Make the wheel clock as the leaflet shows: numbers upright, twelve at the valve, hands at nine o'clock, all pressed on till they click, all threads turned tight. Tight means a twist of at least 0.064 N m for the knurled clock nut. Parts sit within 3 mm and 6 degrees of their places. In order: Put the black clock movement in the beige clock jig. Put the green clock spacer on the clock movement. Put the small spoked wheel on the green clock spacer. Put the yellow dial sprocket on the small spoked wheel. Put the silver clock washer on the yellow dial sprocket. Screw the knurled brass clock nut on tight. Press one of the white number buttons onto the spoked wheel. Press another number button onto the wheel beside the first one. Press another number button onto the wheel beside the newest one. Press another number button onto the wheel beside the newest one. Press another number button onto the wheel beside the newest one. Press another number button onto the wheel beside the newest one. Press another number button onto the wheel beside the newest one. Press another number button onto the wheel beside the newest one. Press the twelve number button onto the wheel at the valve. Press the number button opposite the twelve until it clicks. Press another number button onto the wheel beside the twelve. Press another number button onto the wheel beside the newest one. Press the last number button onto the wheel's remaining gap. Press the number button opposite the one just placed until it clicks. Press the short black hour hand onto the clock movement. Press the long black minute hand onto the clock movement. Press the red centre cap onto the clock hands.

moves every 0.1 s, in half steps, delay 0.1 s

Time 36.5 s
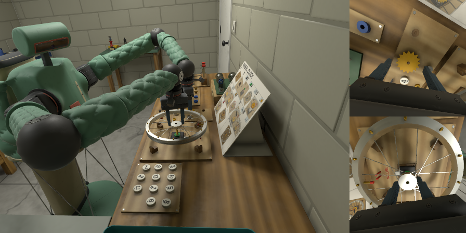C528 R492618454500600500401500488047e428557345 L508631516501600500512500401084e464551632

R498496502
hold
hold
hold
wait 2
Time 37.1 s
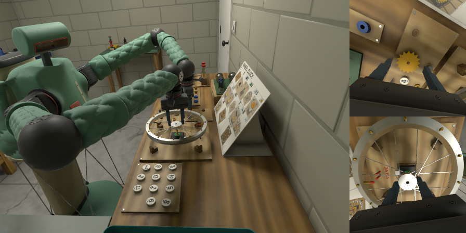C528 R492618454500600500401500488047e428557346 L508631516501600500512500401084e464551633

R500496498
hold
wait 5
R496500503
R494506503
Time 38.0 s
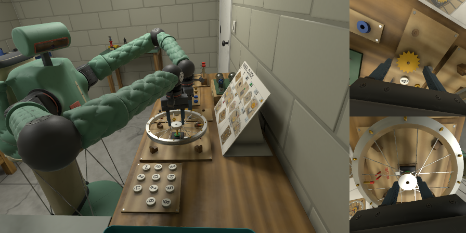C528 R492618454500600500401500488047e428558345 L508631516501600500512500401084e464551632

R496512503
R498516500
R498514500
R498508500
